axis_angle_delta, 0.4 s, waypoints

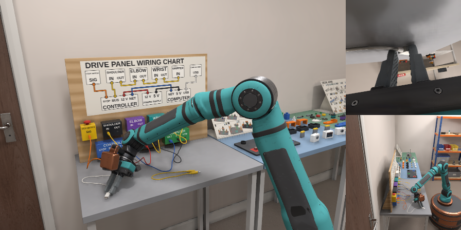R 441 646 16, -54 51 -67, -68 -73 0, 18. Camera -416 562 517, 95 -20 -24, -22 -98 -4

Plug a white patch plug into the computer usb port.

position: -0.5 0.5 -0.1; rotation: -0.93 -0.35 -0.03 0.1; gripper: 2.5
